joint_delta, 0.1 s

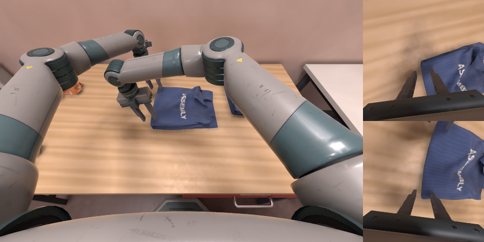R joints 87 -13 -105 72 90 -89 84, 544 156 862, 0 -23 -97, 2 -97 23, 47. L joints 82 21 -94 56 100 -75 22, 763 146 861, -4 -22 -97, -17 -96 23, 45. Torso joints 717. Base. Head 0 55. Camera 130 2 1430, 57 0 -82, 0 -100 0

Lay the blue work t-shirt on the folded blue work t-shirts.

R498501499501497503501500 L499500500500499501500500 B500500500 E501500
